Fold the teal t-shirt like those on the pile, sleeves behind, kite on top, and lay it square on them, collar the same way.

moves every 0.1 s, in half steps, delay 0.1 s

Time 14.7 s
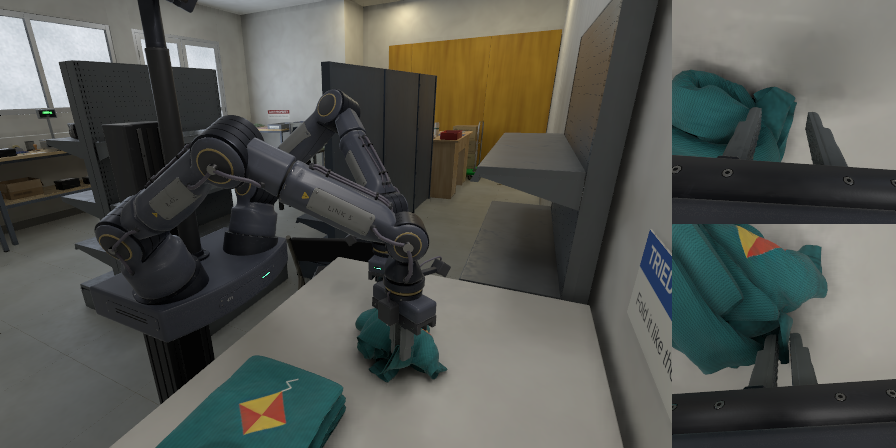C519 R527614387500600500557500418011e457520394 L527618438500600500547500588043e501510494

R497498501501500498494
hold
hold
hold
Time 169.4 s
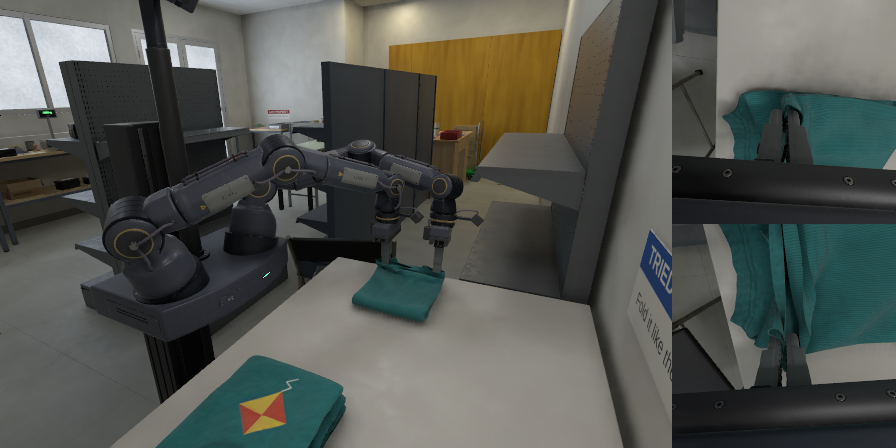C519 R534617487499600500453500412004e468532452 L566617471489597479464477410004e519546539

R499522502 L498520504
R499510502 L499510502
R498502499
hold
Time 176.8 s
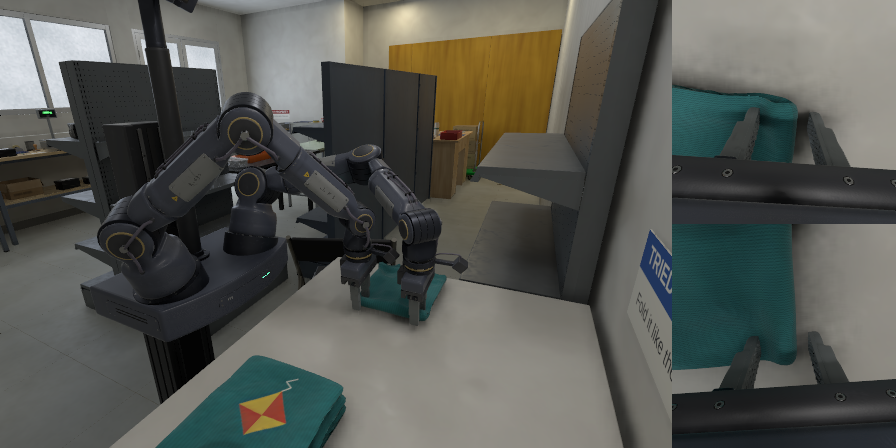C519 R513624449504600509454510412046e459511420 L545624432505599509453510412047e520545499

hold
hold
hold
R499500502 L500500500
R499502502 L500502500
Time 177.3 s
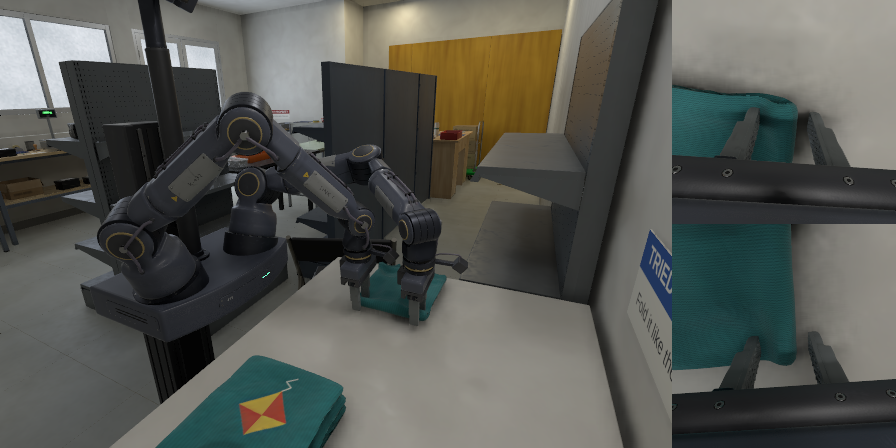C519 R513624449505599509454510412046e459511420 L545624432505599509453510412047e520545499

R498504499 L497504501
R498504499
R498504499 L497502501
hold
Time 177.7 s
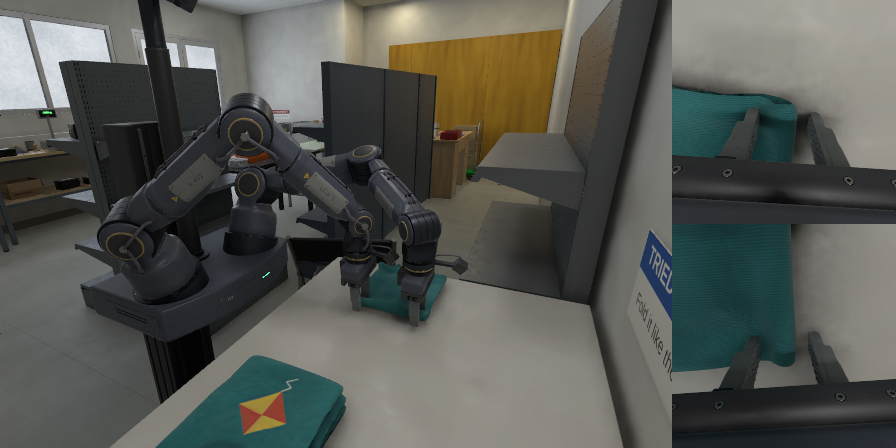C519 R513625449505599509454511412046e459511420 L545625432505599509453510412047e520546499

hold
R497502501 L500502500
hold
L497502501
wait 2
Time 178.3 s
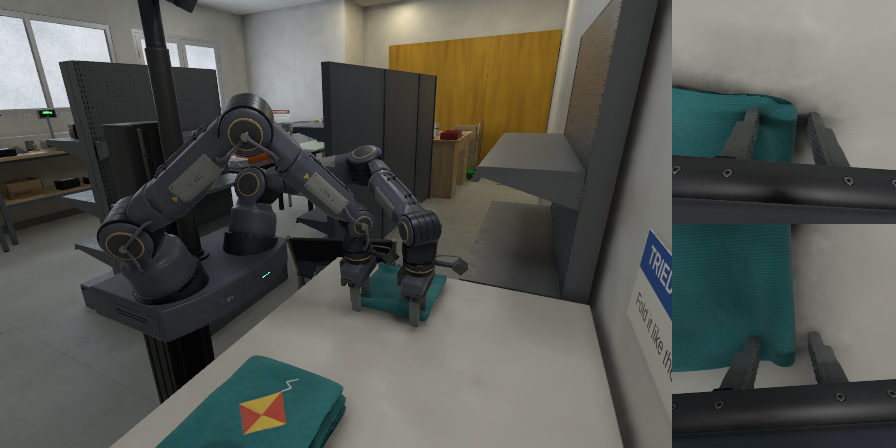C519 R513625449505599509454511412046e459511420 L545625432505599509453511412047e520546499

R497502501500500500492 L499502502500500500491
R500502504 L500502504
R502502505499500502483 L501500507500500500483
R503502508 L502500510
R502502510500500500477 L502502510500500500475
R499504506 L501502507
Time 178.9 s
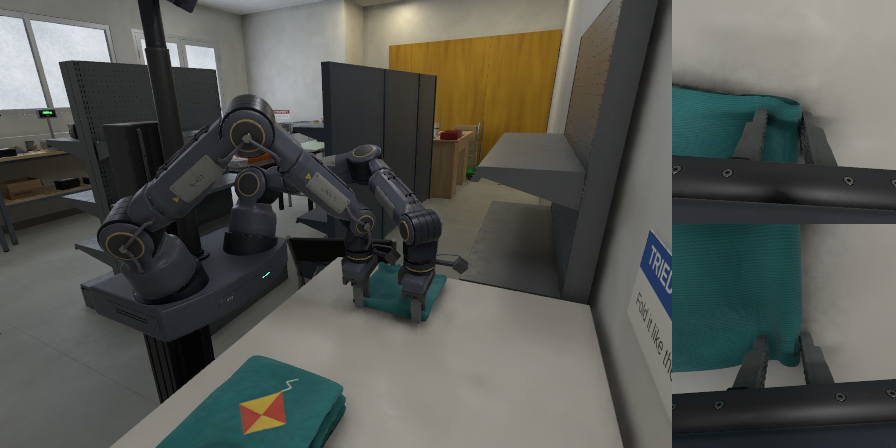C519 R514625451505599510454511412024e460512421 L546625434505599510454511412025e520546500

R499504506497500501490 L502502505499500502490
R501504507 L503502508
R501504507500500500493 L503502508500500500493
R500502509500500500493 L502502510500500500493
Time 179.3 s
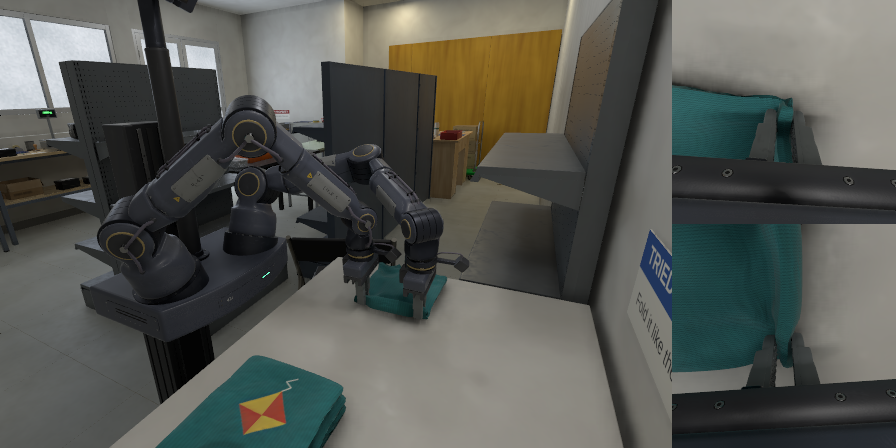C519 R515624452505599509454510412010e460512422 L546624435505599509454510412009e520545501

R500504509500500500495 L500504509
R501504507500500500495 L501502507
R498504504
hold
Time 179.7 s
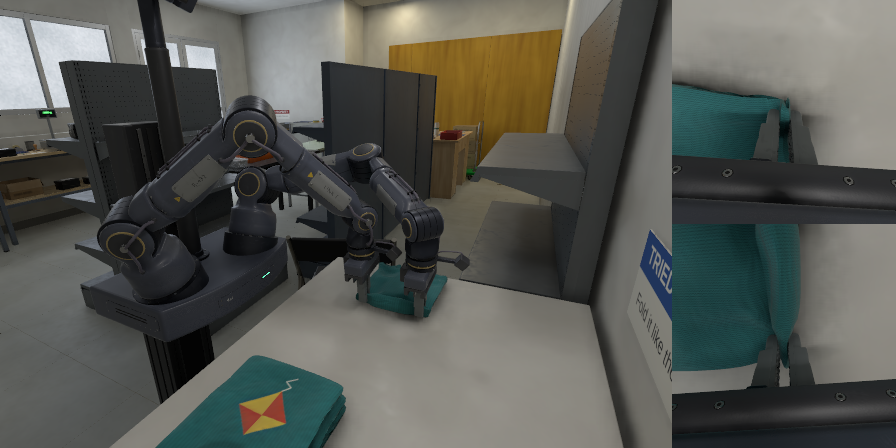C519 R515624453506599509454510412008e460512423 L547624436505599509454510412008e520545502

hold
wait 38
Le505518504
Le508536511
Le509546513
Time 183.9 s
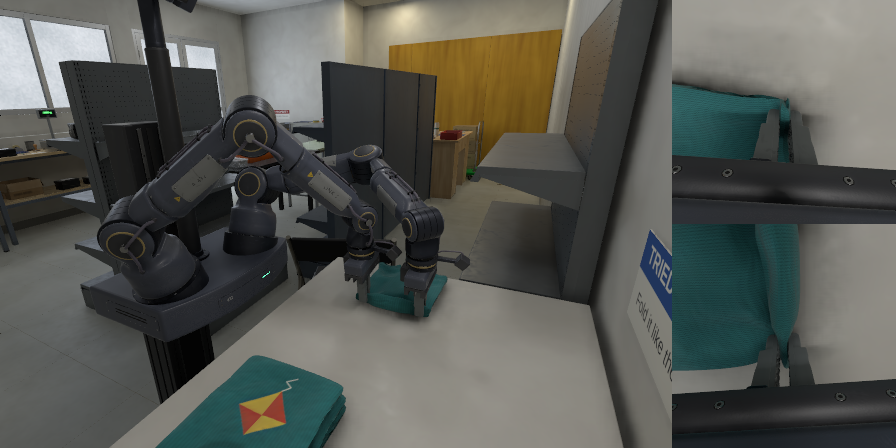C519 R515624453506599509454510412008e460512423 L547624436504599509454510412008e521546503

Le507548512
R496502503 L499500502
R498494504 L498492504
R499486506 L500482504
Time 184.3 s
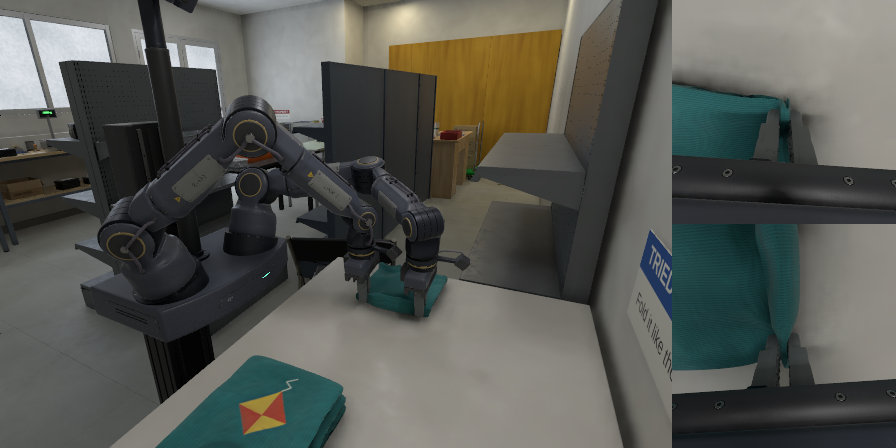C519 R515624453506599509454510412008e460512423 L547624436504599509454510412008e522554505

R499478506 L502474505
R501468507 L501468507
R502462510502500501500 L501460507499500497500
R501460512501500503500 L502458510
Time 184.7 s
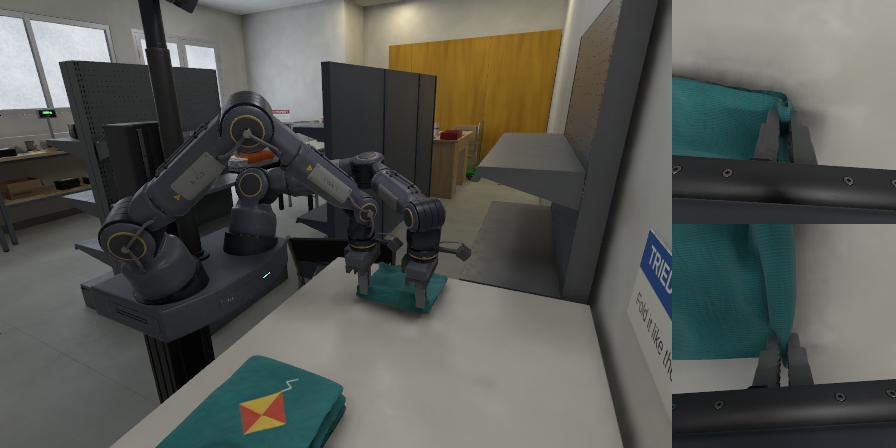C519 R516618455505599509454510412007e458510423 L548618438505599509454510412008e522551506

R503458512499500502500 L504458511
R507456514 L505456513499500502500e498488513
R507456514497500501500 L507456514
R507458514 L508458517497500501500
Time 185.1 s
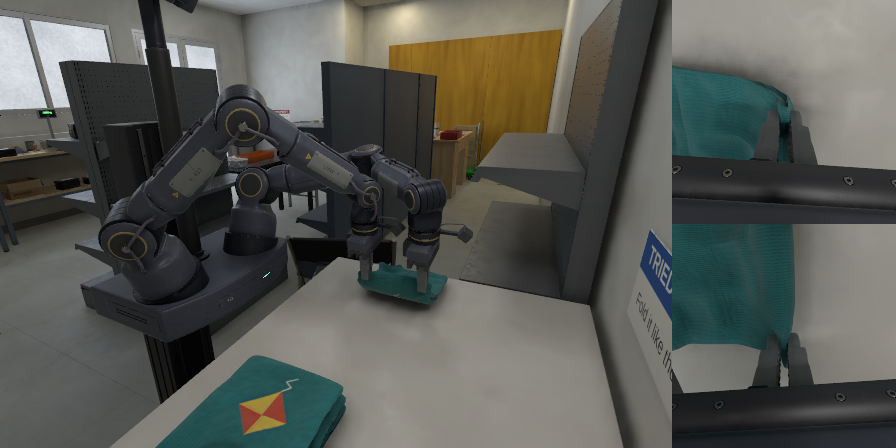C519 R517609457504600509453509412007e456507424 L549609441505600508454510412008e522546509

R506458516 L506458516
R506456516497500501500 L506456516497500501500
R504458515 L505458513
R506460516 L507456514497500501500
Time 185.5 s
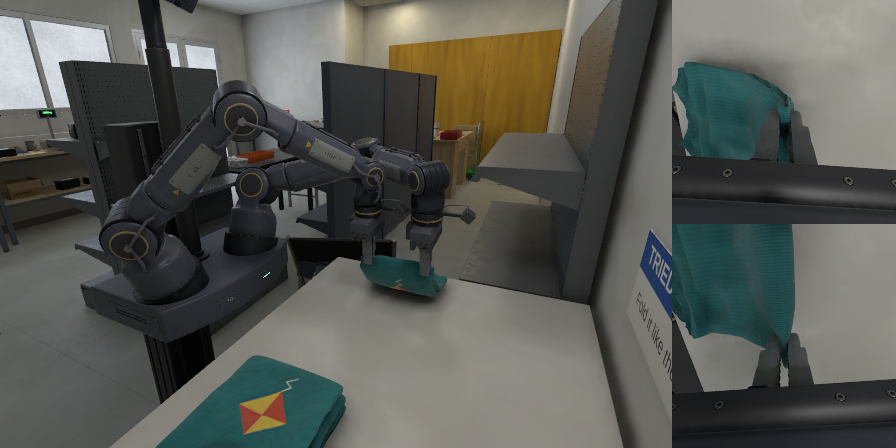C519 R519600461503600506454507412007e454505427 L551600444504600507454508412008e521542513

R506458516497500501500 L507456514496500503500
R506458516496500503500 L506458516496500503500e498490514
R506456516496500503500 L506458516496500503500e498492514
R507458514496500503500 L506456516496500500500
